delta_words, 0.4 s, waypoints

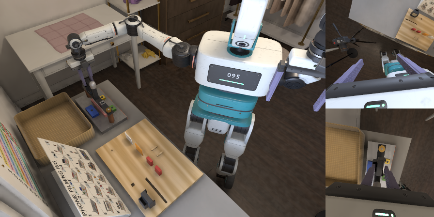R -432 860 978, 0 100 0, 76 0 65, 35. L 398 516 490, 0 100 0, -95 0 32, 128. Base. Camera 1052, -1 75 67, 100 1 0

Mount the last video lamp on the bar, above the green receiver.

R up 5 tipaway 0 open 1 L right 0 B500500500
